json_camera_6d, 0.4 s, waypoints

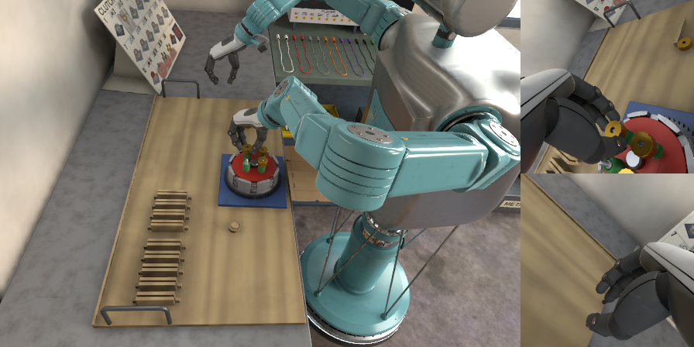R -112 -282 1070, -8 69 72, -100 -3 -9, 26, tips 15 26 125, 24 68 125, 6 67 125. L -31 -66 878, -9 69 72, 83 45 -33, 17, tips 15 -31 124, 24 -63 125, 6 -63 125. Base. Camera 1552, 8 -69 -72
{"right": {"position": [-0.112, -0.282, 1.070], "rotation": [0.037, 0.724, -0.689, -0.996, -0.031, -0.086], "gripper": 0.026, "thumb": [0.015, 0.026, 0.125], "index": [0.024, 0.068, 0.125], "middle": [0.006, 0.067, 0.125]}, "left": {"position": [-0.031, -0.066, 0.878], "rotation": [0.554, -0.565, 0.612, 0.828, 0.454, -0.330], "gripper": 0.017, "thumb": [0.015, -0.031, 0.124], "index": [0.024, -0.063, 0.125], "middle": [0.006, -0.063, 0.125]}, "base": [0.000, 0.000, 0.000]}

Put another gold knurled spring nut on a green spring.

{"right": {"position": [-0.112, -0.282, 1.070], "rotation": [0.037, 0.724, -0.689, -0.996, -0.031, -0.086], "gripper": 0.026, "thumb": [0.014, 0.027, 0.125], "index": [0.024, 0.068, 0.125], "middle": [0.006, 0.068, 0.125]}, "left": {"position": [-0.031, -0.065, 0.879], "rotation": [0.890, -0.268, 0.367, 0.446, 0.672, -0.591], "gripper": 0.002, "thumb": [0.015, -0.044, 0.120], "index": [0.023, -0.057, 0.123], "middle": [0.006, -0.057, 0.122]}, "base": [0.000, 0.000, 0.000]}
